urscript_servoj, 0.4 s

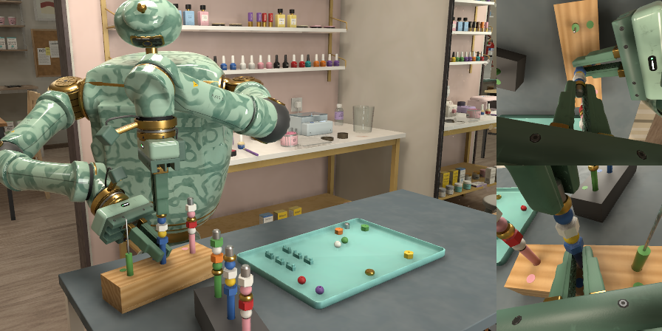R joints 80 11 -80 80 -128 36 -3, 611 142 68, 39 77 -50, 89 -45 1, 10. L joints 97 20 -64 68 132 -143 -140, 615 148 156, -1 0 -100, -88 -48 1, 11. Torso joints 228. Base. Camera 1378 374 410, -97 -9 -23, -9 100 -1
servoj([1.4041, 0.1927, -1.3929, 1.3960, -2.2329, 0.6342, -0.0547]) # right
rq_move(232) # right
servoj([1.6962, 0.3403, -1.1181, 1.1906, 2.3016, -2.4933, -2.4514]) # left
rq_move(230) # left
set_torso([0.228])
set_base([0.000, 0.000, 0.0000])

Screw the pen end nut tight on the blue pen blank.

servoj([1.4034, 0.1954, -1.3937, 1.4008, -2.2358, 0.6334, -0.0547]) # right
rq_move(238) # right
servoj([1.6312, 0.3055, -0.9878, 1.1920, 2.3109, -2.6524, -2.9487]) # left
rq_move(195) # left
set_base([0.000, 0.000, -0.0003])
